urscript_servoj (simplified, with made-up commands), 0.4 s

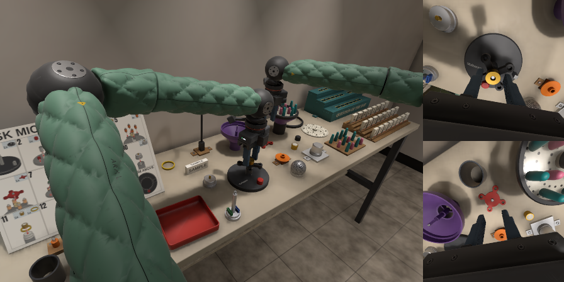R joints 107 40 -104 84 -77 88 -141, 897 -255 123, 0 0 -100, 6 -100 0, 33. L joints 112 18 -109 102 108 -75 106, 708 -87 82, 0 0 -100, 47 -88 0, 40. Torso joints 463. Camera 104 273 587, 80 -28 -54, -31 -95 4
right: servoj([1.8669, 0.6981, -1.8237, 1.4709, -1.3519, 1.5281, -2.4568])
right: rq_move(177)
left: servoj([1.9560, 0.3228, -1.9037, 1.7854, 1.8888, -1.3048, 1.8477])
left: rq_move(162)
set_torso([0.463])

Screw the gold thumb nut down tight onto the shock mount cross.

right: servoj([1.8670, 0.6979, -1.8235, 1.4699, -1.3515, 1.5284, -2.4575])
left: servoj([1.9674, 0.3182, -1.9181, 1.7856, 1.8969, -1.2920, 2.0680])
left: rq_move(253)
